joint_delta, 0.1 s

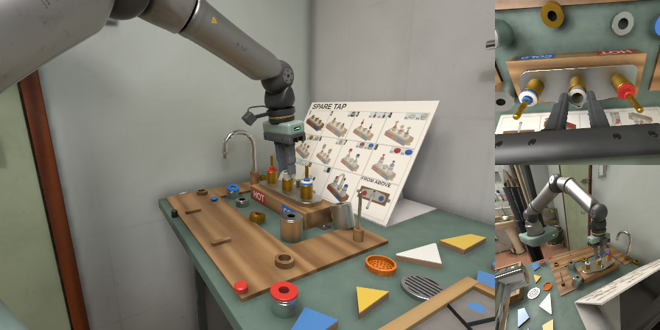R joints -17 52 -33 72 28 57 8, 703 -30 110, 11 -5 -99, 44 90 0, 26. Torso joints 462. Base. Camera 76 -345 285, 80 56 -23, 56 -82 -4

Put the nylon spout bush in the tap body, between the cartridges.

R517518508463501544502491 B500500500
